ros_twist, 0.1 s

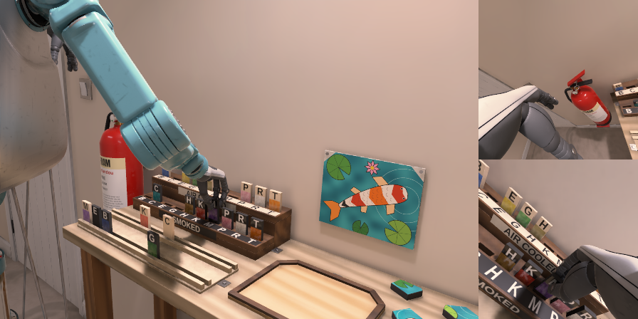R 329 -469 87, 13 -8 -99, 79 -59 16, 4, tips 15 36 124, 21 55 126, 4 56 125. L 409 -20 442, 0 0 -100, -100 0 0, 96, tips 15 12 123, 21 -106 124, 4 -106 125. Base. Camera -699 -619 489, 96 8 -26, 9 -100 3

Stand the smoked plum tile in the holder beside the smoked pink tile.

right_twist: {linear: {x: -0.001, y: 0.002, z: -0.027}, angular: {x: 0.00, y: 0.00, z: 0.00}}
right_gripper: {position: 0.000}
right_thumb: {thumb_x: 0.000, thumb_y: 0.000, thumb_z: 0.000}
right_index: {index_x: 0.000, index_y: 0.000, index_z: 0.000}
right_middle: {middle_x: 0.000, middle_y: 0.000, middle_z: 0.000}
left_twist: {linear: {x: 0.000, y: 0.000, z: 0.000}, angular: {x: 0.00, y: 0.00, z: 0.00}}
left_gripper: {position: 0.096}
left_thumb: {thumb_x: 0.000, thumb_y: 0.000, thumb_z: 0.000}
left_index: {index_x: 0.000, index_y: 0.000, index_z: 0.000}
left_middle: {middle_x: 0.000, middle_y: 0.000, middle_z: 0.000}
cmd_vel: {linear: {x: 0.000, y: 0.000}, angular: {z: 0.00}}
